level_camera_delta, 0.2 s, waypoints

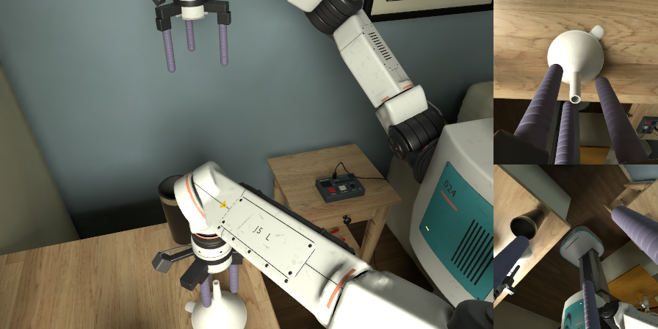R -114 346 794, 0 100 0, -26 0 97, 116. L -59 633 399, 0 100 0, -51 0 86, 50. Camera 740, 0 64 77, 100 0 0

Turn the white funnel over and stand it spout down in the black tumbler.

R500500499500500500500 L500514500500501500500
